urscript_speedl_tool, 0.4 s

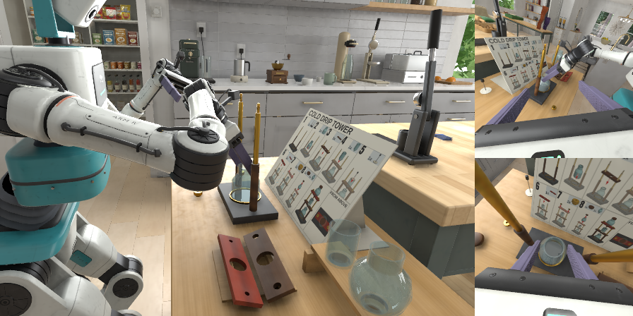R 32 323 798, 48 84 26, 48 0 -87, 70. L -141 176 989, 51 37 -77, -67 -39 -63, 128. Base. Camera 448, 1 35 94, 100 -3 0

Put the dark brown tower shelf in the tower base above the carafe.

speedl(in_tool([-0.028, 0.002, -0.152, 0.00, 0.01, 0.00]), a=5) # right
rq_move(100) # right
speedl(in_tool([0.000, 0.000, 0.000, 0.00, 0.00, 0.00]), a=5) # left
rq_move(0) # left
set_base([0.000, 0.000, 0.000])
